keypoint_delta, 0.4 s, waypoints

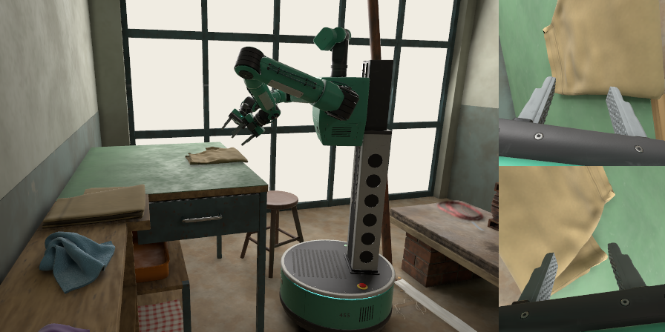R -110 308 1962, -59 68 -44, -77 -63 7, 60. L -47 304 1755, -72 66 19, 65 75 -15, 60. Base. Camera 1225, 0 25 97, 100 -1 0

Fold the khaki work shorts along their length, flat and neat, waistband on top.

R426476453522508500512547551 L421473460526515475535538536 B500500500
